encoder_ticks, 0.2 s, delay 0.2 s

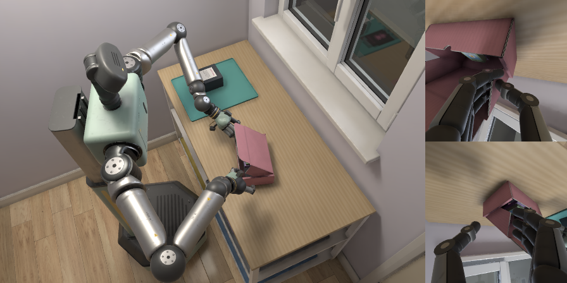R joints 98 69 -110 132 -41 -15 11, 495 -173 927, 44 44 -79, -69 72 2, 58, tips 0 -38 145, 23 38 146, 0 38 147, -23 38 147. L joints 80 59 -122 130 9 -43 6, 522 110 873, 71 -42 -56, 35 91 -23, 0, tips 0 6 143, 23 4 142, 0 -8 147, -23 -7 147. Torso joints 704. Base. Camera 396 -812 2202, -1 56 -83, 99 -9 -7
3160,2832,801,3547,1581,1876,2172,58,0,-38,145,23,38,146,0,38,147,-23,38,147,2955,2714,663,3522,2150,1562,2122,0,0,6,143,23,4,142,0,-8,147,-23,-7,147,704,0,0,2048

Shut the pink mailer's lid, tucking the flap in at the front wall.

3335,2536,797,3289,1290,2194,1983,94,0,-58,145,23,57,147,0,57,147,-23,57,147,2954,2715,663,3522,2149,1564,2125,0,0,-7,136,23,3,142,0,10,137,-23,8,140,704,0,0,2048
